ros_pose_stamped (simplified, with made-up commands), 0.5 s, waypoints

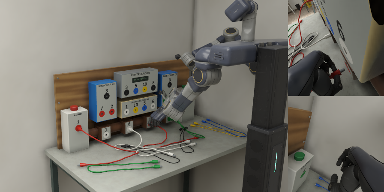R 506 -183 319, 30 -29 -91, 8 -94 33, 13, tips 17 27 106, 17 67 107, 6 43 74, -10 40 66, -21 39 59. L 586 82 45, 32 -11 -94, -3 -99 11, 2, tips 19 -35 107, 18 -59 109, 6 -45 63, -10 -43 56, -22 -42 51. Base. Camera -933 1378 769, 75 -60 -26, -62 -78 1
right_pose: {position: {x: 0.5061, y: -0.1830, z: 0.3190}, orientation: {x: 0.974, y: 0.066, z: 0.144, w: 0.161}}
right_gripper: {position: 0.0127}
right_thumb: {thumb_x: 0.0173, thumb_y: 0.0275, thumb_z: 0.1065}
right_index: {index_x: 0.0173, index_y: 0.0668, index_z: 0.1074}
right_middle: {middle_x: 0.0059, middle_y: 0.0434, middle_z: 0.0744}
right_ring: {ring_x: -0.0099, ring_y: 0.0403, ring_z: 0.0665}
right_little: {little_x: -0.0214, little_y: 0.0392, little_z: 0.0593}
left_pose: {position: {x: 0.5860, y: 0.0818, z: 0.0446}, orientation: {x: 0.985, y: -0.005, z: 0.161, w: 0.055}}
left_gripper: {position: 0.0018}
left_thumb: {thumb_x: 0.0190, thumb_y: -0.0354, thumb_z: 0.1071}
left_index: {index_x: 0.0181, index_y: -0.0594, index_z: 0.1088}
left_middle: {middle_x: 0.0063, middle_y: -0.0450, middle_z: 0.0626}
left_ring: {ring_x: -0.0099, ring_y: -0.0434, ring_z: 0.0557}
left_little: {little_x: -0.0218, little_y: -0.0416, little_z: 0.0512}
base: {forward: 0.0000, left: 0.0000, turn_left: 0.000}

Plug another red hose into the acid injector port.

right_pose: {position: {x: 0.5059, y: -0.1820, z: 0.3193}, orientation: {x: 0.975, y: 0.063, z: 0.143, w: 0.161}}
right_gripper: {position: 0.0132}
right_thumb: {thumb_x: 0.0176, thumb_y: 0.0264, thumb_z: 0.1060}
right_index: {index_x: 0.0173, index_y: 0.0666, index_z: 0.1073}
right_middle: {middle_x: 0.0059, middle_y: 0.0436, middle_z: 0.0753}
right_ring: {ring_x: -0.0101, ring_y: 0.0410, ring_z: 0.0651}
right_little: {little_x: -0.0211, little_y: 0.0392, little_z: 0.0594}
left_pose: {position: {x: 0.5944, y: 0.0817, z: 0.0453}, orientation: {x: 0.986, y: -0.006, z: 0.156, w: 0.057}}
left_gripper: {position: 0.0000}
left_thumb: {thumb_x: 0.0212, thumb_y: -0.0634, thumb_z: 0.0841}
left_index: {index_x: 0.0250, index_y: -0.0304, index_z: 0.0838}
left_middle: {middle_x: 0.0063, middle_y: -0.0445, middle_z: 0.0630}
left_ring: {ring_x: -0.0102, ring_y: -0.0428, ring_z: 0.0559}
left_little: {little_x: -0.0211, little_y: -0.0408, little_z: 0.0519}
base: {forward: 0.0001, left: 0.0004, turn_left: 0.000}
